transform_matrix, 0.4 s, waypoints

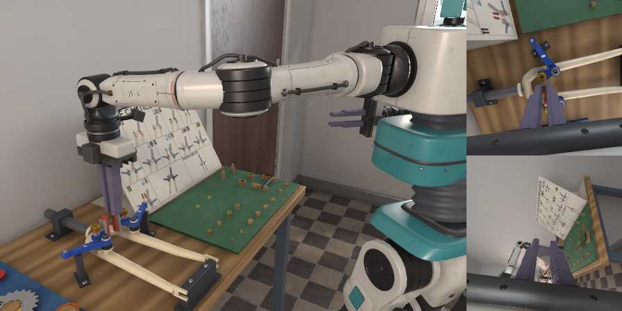R 390 50 198, 11 99 0, 0 0 -100, 22. L 176 765 116, 0 0 -100, -80 -61 0, 9. Base. Camera -550 754 513, 87 -32 -37, -34 -94 1
right matrix: 0.993 0.004 0.114 0.390 -0.114 0.000 0.994 0.050 0.004 -1.000 0.000 0.198; gripper: 0.022
left matrix: 0.606 -0.795 -0.001 0.176 -0.795 -0.606 -0.001 0.765 0.000 0.001 -1.000 0.116; gripper: 0.009
base: 0.000 0.000 0.000

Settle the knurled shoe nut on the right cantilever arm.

right matrix: 0.994 0.004 0.114 0.390 -0.114 0.000 0.994 0.051 0.004 -1.000 0.000 0.198
left matrix: 0.607 -0.795 0.000 0.176 -0.795 -0.607 -0.001 0.765 0.000 0.001 -1.000 0.120; gripper: 0.024
